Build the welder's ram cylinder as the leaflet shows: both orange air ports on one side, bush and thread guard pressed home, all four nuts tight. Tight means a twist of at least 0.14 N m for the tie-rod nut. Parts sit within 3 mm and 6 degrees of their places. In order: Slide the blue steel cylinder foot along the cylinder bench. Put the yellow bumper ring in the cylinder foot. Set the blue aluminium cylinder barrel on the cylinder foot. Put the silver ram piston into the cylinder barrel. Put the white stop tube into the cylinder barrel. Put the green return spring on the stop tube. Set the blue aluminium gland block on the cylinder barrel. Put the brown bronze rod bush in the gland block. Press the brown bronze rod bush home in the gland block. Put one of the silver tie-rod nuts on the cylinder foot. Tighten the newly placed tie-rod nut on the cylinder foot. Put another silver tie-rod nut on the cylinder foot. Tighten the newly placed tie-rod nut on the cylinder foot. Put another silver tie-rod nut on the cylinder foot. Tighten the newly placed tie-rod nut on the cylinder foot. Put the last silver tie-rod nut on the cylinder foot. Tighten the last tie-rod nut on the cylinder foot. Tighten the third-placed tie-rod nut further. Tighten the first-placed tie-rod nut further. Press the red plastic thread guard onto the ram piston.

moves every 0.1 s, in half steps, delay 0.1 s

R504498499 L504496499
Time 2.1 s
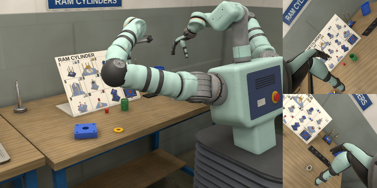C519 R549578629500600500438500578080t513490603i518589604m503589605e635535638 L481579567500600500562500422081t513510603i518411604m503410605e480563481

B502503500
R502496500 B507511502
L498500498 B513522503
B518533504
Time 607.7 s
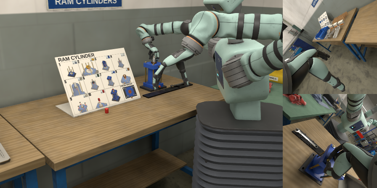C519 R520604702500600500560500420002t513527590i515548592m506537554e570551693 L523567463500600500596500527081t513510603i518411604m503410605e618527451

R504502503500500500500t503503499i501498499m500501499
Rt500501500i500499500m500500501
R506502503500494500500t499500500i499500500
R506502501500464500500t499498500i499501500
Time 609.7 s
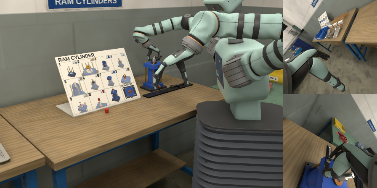C519 R520605703500600500596500527011t515522590i514556592m505536562e568543690 L523567463500600500596500527081t513510603i518411604m503410605e618527451

Rt500502500i500497500
Rt500505500i501495500
R504496499500502502500i501495500
Ri501495500
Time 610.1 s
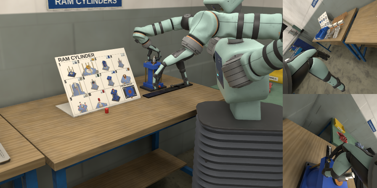C519 R521605703500600500596500527007t515525591i515553592m506536562e568543690 L523567463500600500596500527081t513510603i518411604m503410605e618527451

R502498500500506500500t500502500i500497500
R502498500500530500500t500502498i500496498
R502498500500558500500t501508495i502491494m500500498
R500498500500574500500t502514491i503486490m500500497
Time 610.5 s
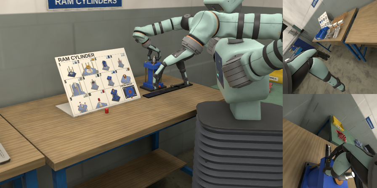C519 R521605703500600500599500510003t514527590i515549591m506536562e567544690 L523567463500600500596500527081t513510603i518411604m503410605e618527451

R500498500500582500500t502513493i502488492
R500498500500586500500t503514493i502486492m500500497
R500498500500586500500t504513494i501487493m500500497
R502498502500580500500t505512495i500488494
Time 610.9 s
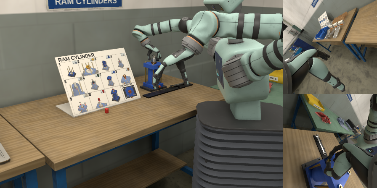C519 R520605703500600500586500450003t511527590i517549591m506536559e566549691 L523567463500600500596500527081t513510603i518411604m503410605e618527451

R503498504500568502500t506510496i501490495m500500497
R504498503500540502500t506508496i501492496
R504498503500514500500t505507497i501494497m500500497
Rt504505498i501495497
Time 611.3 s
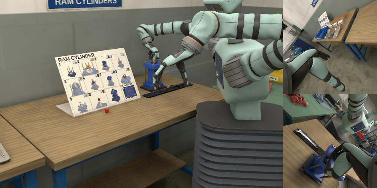C519 R520605702500600500560500420002t513527590i515548592m506536555e569552693 L523567463500600500596500527081t513510603i518411604m503410605e618527451

Rt503504499i501496498m500501498
Rt502503499i500497498
Rt500501500i500499500m500500501
R504500501500494502500t499500500i500501500
R504500501500466500500t500498500i500501500
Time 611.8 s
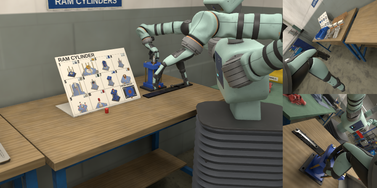C519 R520605703500600500560500420003t513527590i515549592m506537554e570551693 L523567463500600500596500527081t513510603i518411604m503410605e618527451

R504500501500436500500t500497500i500502500
R502498498500422500500t500497501i499503500
R502498498500426500500t500495501i499507500m500500501
R504498499500454500500t501497501i499507500m500500504
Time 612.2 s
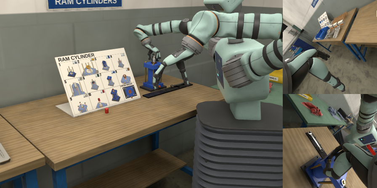C519 R520605703500600500590500456007t513524590i515552592m506537555e566548691 L523567463500600500596500527081t513510603i518411604m503410605e618527451

R504496499t501499500i499507500m500500505
Rm500500505
Ri500501500m500500504
R502498500500494500500i500498500
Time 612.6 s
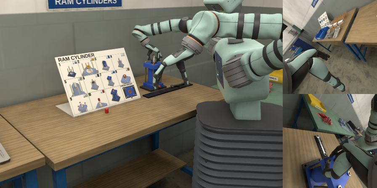C519 R520605703500600500595500468012t514523590i514559592m506536560e566547690 L523567463500600500596500527081t513510603i518411604m503410605e618527451

R502498498500466500500m500500502
R502496498500438500500i500498500
R502496500500426500500
R504498499500430500500
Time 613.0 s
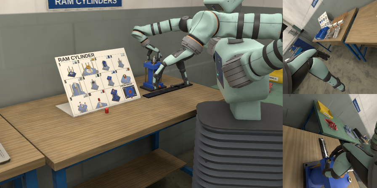C519 R520605703500600500600500500011t514523590i514557592m506536562e567544690 L523567463500600500596500527081t513510603i518411604m503410605e618527451

R504498499500456500500
hold
hold
hold
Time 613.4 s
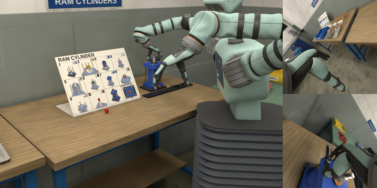C519 R521605703500600500596500527011t514523590i514556592m506536562e568543690 L523567463500600500596500527081t513510603i518411604m503410605e618527451

Rt501504500i501495500
hold
Ri501495500
R502496500500506502500t500502500i500496500
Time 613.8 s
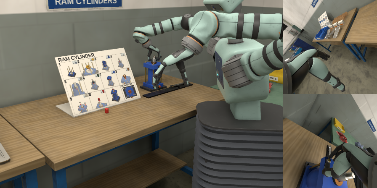C519 R521605703500600500596500526006t515526590i515553592m506536562e568543690 L523567463500600500596500527081t513510603i518411604m503410605e618527451

R502496500502530502500t500501500
R502498500500558500500t500502499i500496498m500500499
R500498500500574500500t501509495i502490494m500500498
R500498500500582500500t502516491i503485490m500500497
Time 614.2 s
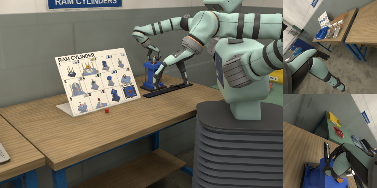C519 R520605703500600500600500496004t514527590i515550591m506536562e566545690 L523567463500600500596500527081t513510603i518411604m503410605e618527451

R500498500500586500500t502514492i503486491m500500497
R502498500500586500500t503515492i503485491m500500497
R502498502500580500500t504513493i502486492m500500497
R502498502500568500500t505512494i502489494
